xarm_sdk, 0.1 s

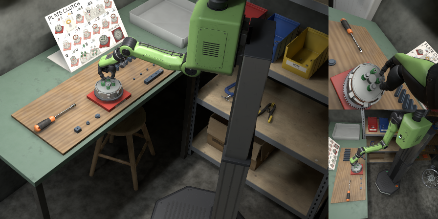R 526 -212 971, 0 -10 -99, 100 -1 0, 10, tips 7 29 125, 23 65 126, 6 45 77, -10 41 68. Base. Camera -66 1321 2317, 15 -71 -69, -97 -24 4
arm.set_servo_cartesian([526.1, -212.3, 970.9, 179.9, 5.9, 89.3])
arm.set_gripper_position(92)
arm.move_thumb(7.5, 29.3, 125.3)
arm.move_index(22.6, 64.7, 125.9)
arm.move_middle(6.1, 44.6, 77.2)
arm.move_ring(-10.2, 41.1, 67.8)
base.move(0.0, 0.0, 0.0)

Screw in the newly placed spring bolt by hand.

arm.set_servo_cartesian([526.1, -212.5, 971.0, 179.9, 6.0, 89.1])
arm.set_gripper_position(0)
arm.move_thumb(1.0, 37.4, 124.8)
arm.move_index(29.0, 57.5, 125.4)
arm.move_ring(-10.1, 41.1, 67.5)
